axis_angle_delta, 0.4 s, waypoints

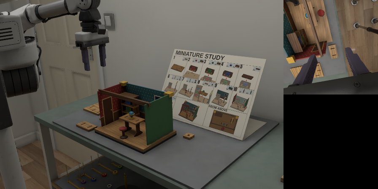R 524 12 294, -1 1 -100, -100 -1 1, 60. Base. Camera -101 -873 543, 65 68 -33, 71 -71 -7

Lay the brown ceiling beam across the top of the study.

done
